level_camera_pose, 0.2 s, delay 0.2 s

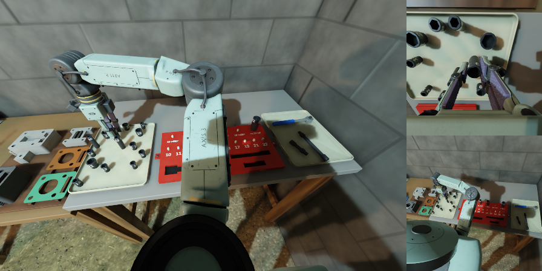R -353 404 402, 0 100 0, -13 0 99, 25. Base. Camera 460, 0 73 69, 100 0 0
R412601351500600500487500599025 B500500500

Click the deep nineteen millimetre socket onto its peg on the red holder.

R413595351500600500486500599001
